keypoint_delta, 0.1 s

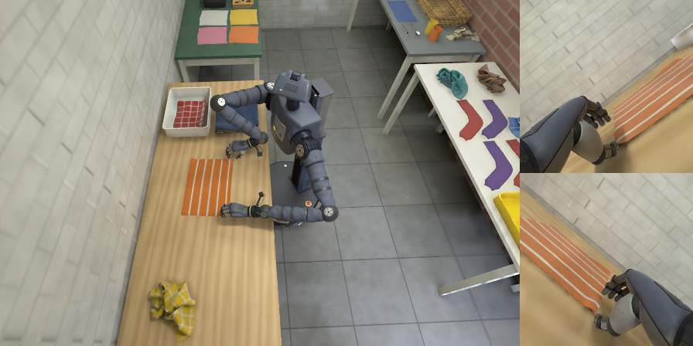R -172 1383 981, -44 90 -6, -89 -44 -14, 38, tips 15 21 125, 21 73 125, 4 74 126, -13 73 122, -28 76 109. L -184 1382 619, -64 77 7, 76 64 -9, 38, tips 15 -20 124, 21 -73 125, 4 -73 125, -13 -74 122, -27 -76 109. Base. Camera 1423, -1 85 53, 100 1 0

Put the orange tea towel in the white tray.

R495495506521505500510509496t500500500i500500500m500500500r500500500l500500500 L506495495510506498501504497t500500500i500500500m500500500r500500500l500500500
